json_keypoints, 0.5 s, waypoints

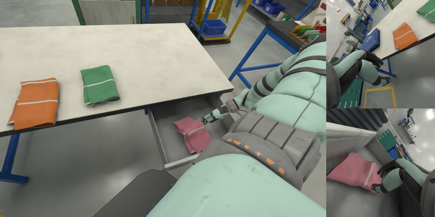R 173 -488 739, 15 19 -97, 41 88 23, 31, tips 13 18 104, 18 61 105, 4 61 105. L 430 239 1002, 0 0 -100, -100 0 0, 40, tips 13 -13 104, 18 -65 105, 3 -66 105. Base. Head -43 49. Camera 140 -54 1307, 34 -45 -83, -67 -73 12
{"right": {"points": [155.6, -510.2, 855.9, 163.1, -510.2, 733.5, 183.7, -465.6, 745.2], "thumb": [12.6, 17.7, 104.3], "index": [17.8, 60.8, 105.1], "middle": [3.5, 60.9, 105.3]}, "left": {"points": [430.5, 238.9, 1122.5, 400.5, 238.8, 1002.5, 460.4, 238.7, 1002.4], "thumb": [12.7, -12.9, 104.3], "index": [17.5, -65.2, 105.0], "middle": [3.4, -65.7, 105.1]}, "base": [0.0, 0.0, 0.000], "head": [-0.751, 0.851]}

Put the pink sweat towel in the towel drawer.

{"right": {"points": [157.5, -501.5, 864.0, 167.3, -506.3, 741.8, 187.9, -461.1, 752.2], "thumb": [12.6, 17.8, 104.3], "index": [17.9, 60.6, 105.1], "middle": [3.5, 60.8, 105.3]}, "left": {"points": [430.6, 239.0, 1122.5, 400.5, 238.8, 1002.5, 460.4, 238.7, 1002.5], "thumb": [13.1, -12.5, 104.7], "index": [17.8, -66.1, 105.6], "middle": [3.5, -66.0, 104.8]}, "head": [-0.749, 0.851]}
